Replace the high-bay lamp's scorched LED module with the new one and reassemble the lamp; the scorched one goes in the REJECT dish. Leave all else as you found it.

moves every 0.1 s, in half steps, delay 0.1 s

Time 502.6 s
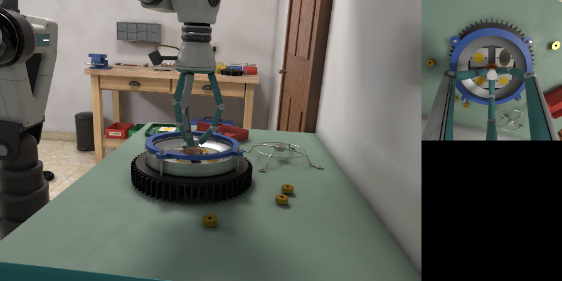C516 R492552425500600500527500596022t500483698i515509699m485508699e427476361

R498478502t500523491i469483485m532482483
R498478502
R496478503t500522492
R496480503e498492502
R498480502e498492502
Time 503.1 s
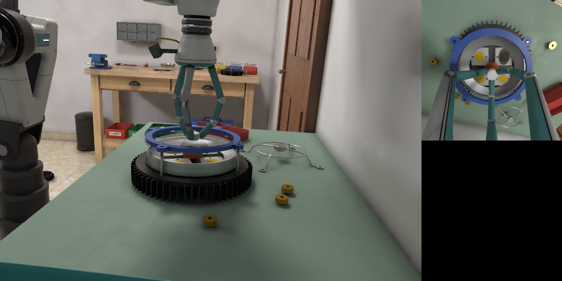C516 R492549425500600500527500596021t500483697i515509698m486508698e427475361

R498480502e498492502
R498480502e498496500
R498480502e498496500
R498480502e498496500
R498480502
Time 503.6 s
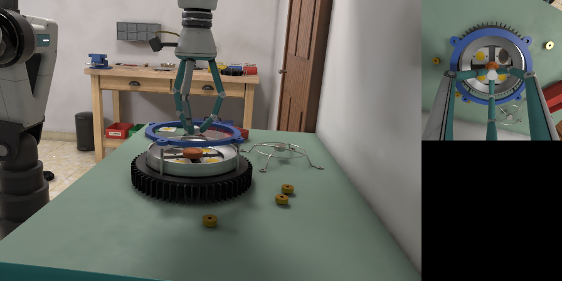C516 R493546425500600500526500596021t500483697i516509698m486508698e426473362

R496484503
R496488503
R496492503498500500500
hold
R498496502
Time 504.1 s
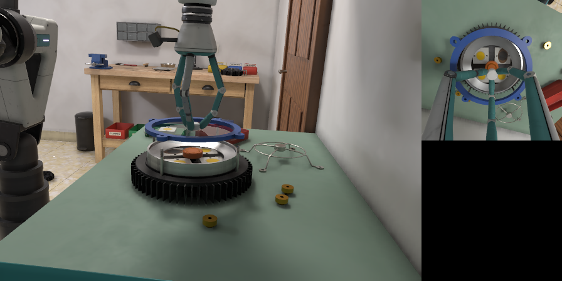C516 R492544426500600500526500596021t500483697i516509698m486508698e426472362

hold
hold
Ri468483486m533482483
R499496504
hold
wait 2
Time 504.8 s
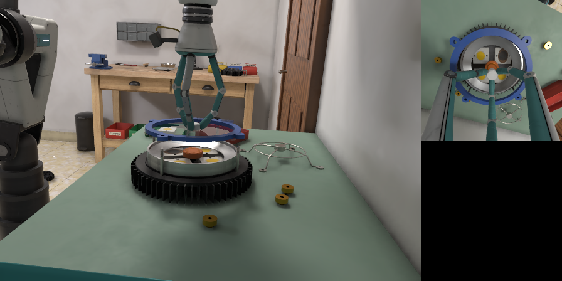C516 R493544426500600500526501596021t500483697i516509699m486508698e427473362

R496476499
R492460491502500498500
R477454464
R460464434
R444478406e418524442
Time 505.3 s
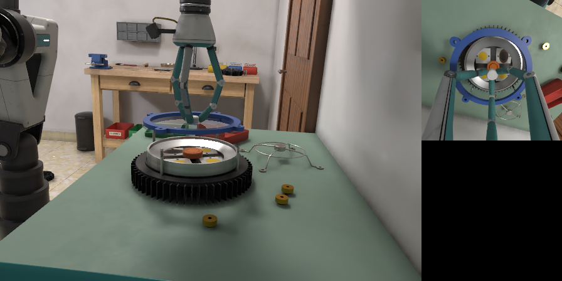C516 R490539421500600500527500596021t500483697i516509699m486508698e421473359

R438486393
R435494388
R435496386
R435496386
R435496386
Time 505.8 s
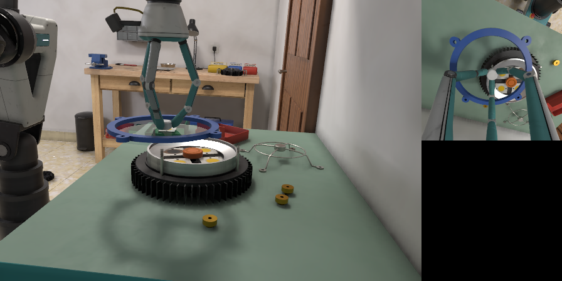C516 R477538397501600501526499596021t500483697i516509699m486508698e401482346

R435494386
R435498388
R435510390
R438528395
R450558416i468484485
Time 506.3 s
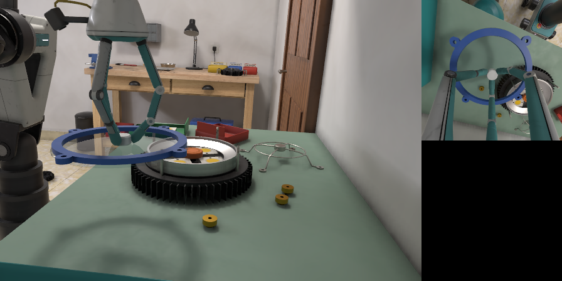C516 R463541371501600501526499596021t500483697i516509699m486508698e382495340

R465586439
R480608469
R492614487
R496602499
R498582502
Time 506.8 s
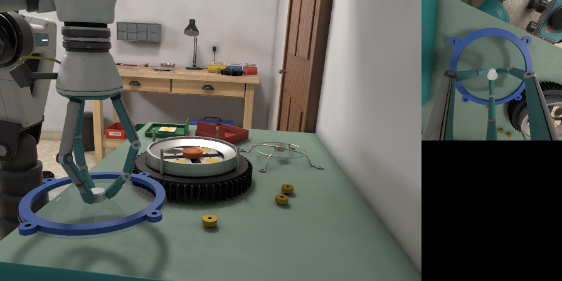C516 R460561365500600501526499596021t500483697i516509699m486508698e372504339

R496558503
R497538505
R498518502
R499506504
hold
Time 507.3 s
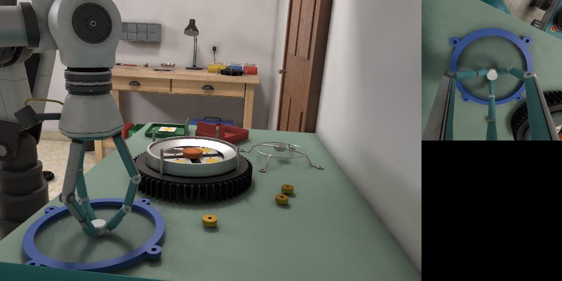C516 R459571365500600501526499596021t500483697i516509699m486508698e371505339

R498496502
Ri468485486m534481482
hold
R498498502t500511497i483492495m518490493
Rt500499500i500499500m500500501
R498496502498498500500i501500500m499500500
Rt500499500i501501500m499501500
Rt500499499i501501499m499501499
Rt500498500i502501500m498501500
Rt500497500i503502500m497501500
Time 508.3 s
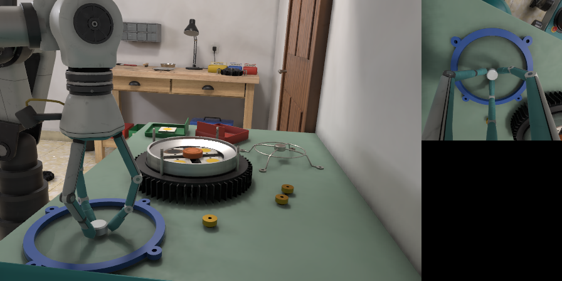C516 R459571365500600500526500597029t500479697i519511699m483510699e371505339

Ri503502500m496502500
R498494502t500497501i503502500m496502500
R498480502t500497501m497502500
R498460502i501501501
R498432502t500498501
R499406508t500495501i503502500m496502500
